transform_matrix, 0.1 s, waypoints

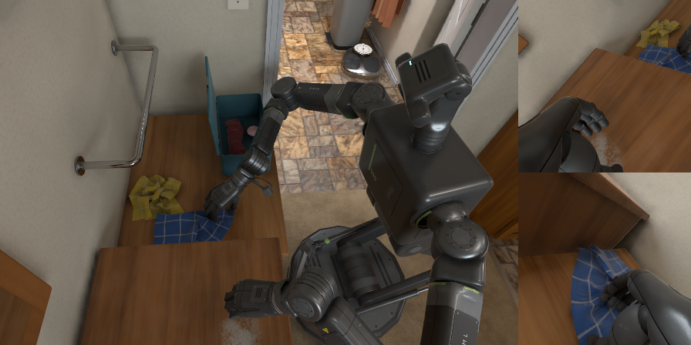R 517 -143 24, 18 7 -98, 90 38 19, 47, tips 15 15 124, 21 77 125, 4 77 125, -13 77 121, -28 79 109. L 489 213 223, 0 0 -100, -90 43 0, 55, tips 15 -12 124, 21 -82 125, 4 -82 125, -12 -82 121, -27 -84 109. Base. Camera 551 433 1021, -15 -58 -80, -98 21 3
right matrix: -0.392 0.903 0.175 0.517 0.920 0.385 0.075 -0.143 0.000 0.191 -0.982 0.024; gripper: 0.047; thumb: 0.015 0.015 0.124; index: 0.021 0.077 0.125; middle: 0.004 0.077 0.125; ring: -0.013 0.077 0.121; little: -0.028 0.079 0.109
left matrix: -0.427 -0.904 0.003 0.489 -0.904 0.427 -0.001 0.213 0.000 -0.003 -1.000 0.223; gripper: 0.055; thumb: 0.015 -0.012 0.124; index: 0.021 -0.082 0.125; middle: 0.004 -0.082 0.125; ring: -0.012 -0.082 0.121; little: -0.027 -0.084 0.109
base: 0.000 0.000 0.000

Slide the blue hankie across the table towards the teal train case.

right matrix: -0.416 0.897 0.148 0.517 0.909 0.410 0.069 -0.143 0.001 0.164 -0.986 0.030; gripper: 0.041; thumb: 0.015 0.019 0.124; index: 0.021 0.074 0.125; middle: 0.004 0.074 0.125; ring: -0.013 0.074 0.121; little: -0.028 0.076 0.109
left matrix: -0.427 -0.904 0.002 0.489 -0.904 0.427 -0.006 0.214 0.004 -0.004 -1.000 0.223
